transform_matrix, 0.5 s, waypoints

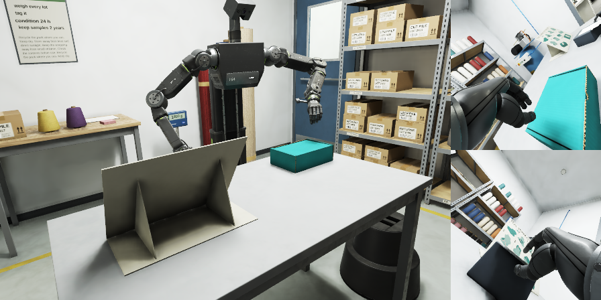R 414 -398 878, 88 -8 -47, 47 -4 88, 15, tips 13 21 104, 13 60 105, 5 37 62, -8 34 56, -18 33 50. L 422 220 981, 31 -22 -93, -76 53 -38, 13, tips 13 -27 104, 17 -52 105, 4 -52 105, -11 -53 102, -23 -54 92. Base. Camera 1536 -723 1281, -88 37 -29, 40 91 -5
right matrix: 0.085 0.467 0.880 0.414 0.996 -0.037 -0.076 -0.398 -0.003 0.883 -0.469 0.878; gripper: 0.015; thumb: 0.013 0.021 0.104; index: 0.013 0.060 0.105; middle: 0.005 0.037 0.062; ring: -0.008 0.034 0.056; little: -0.018 0.033 0.050
left matrix: -0.573 -0.759 0.309 0.422 -0.819 0.530 -0.218 0.220 0.002 -0.378 -0.926 0.981; gripper: 0.013; thumb: 0.013 -0.027 0.104; index: 0.017 -0.052 0.105; middle: 0.004 -0.052 0.105; ring: -0.011 -0.053 0.102; little: -0.023 -0.054 0.092
base: 0.000 0.000 0.000

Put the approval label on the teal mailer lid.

right matrix: 0.085 0.467 0.880 0.414 0.996 -0.038 -0.076 -0.398 -0.002 0.883 -0.469 0.879; gripper: 0.006; thumb: 0.013 0.028 0.104; index: 0.013 0.055 0.105; little: -0.017 0.032 0.050
left matrix: -0.573 -0.759 0.309 0.421 -0.819 0.530 -0.218 0.220 0.002 -0.378 -0.926 0.981; thumb: 0.013 -0.027 0.105; middle: 0.004 -0.053 0.105; ring: -0.011 -0.052 0.102
